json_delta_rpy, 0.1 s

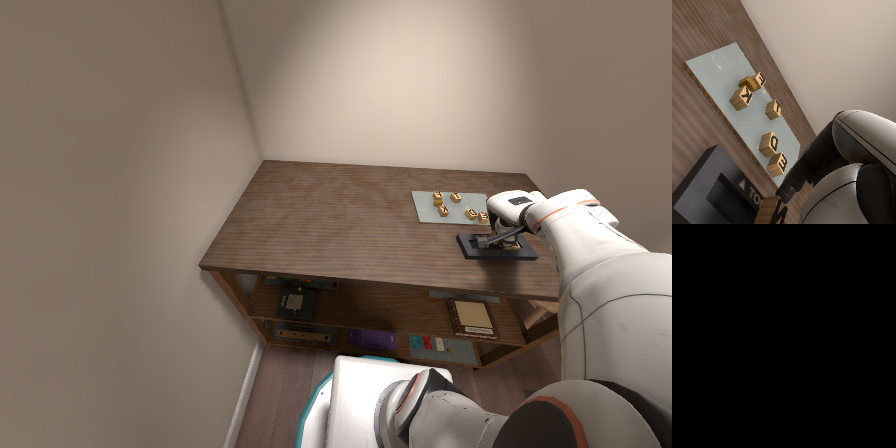R 493 -247 68, 17 -40 -90, 98 9 15, 15, tips 21 41 176, 21 91 178, 9 64 89, -15 61 79, -31 60 72. Base. Camera 20 165 546, 69 8 -72, 11 -99 0

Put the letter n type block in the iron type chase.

{"arm": {"position": {"x": -0.3, "y": -0.1, "z": -2.2}, "grip": 0.00}}
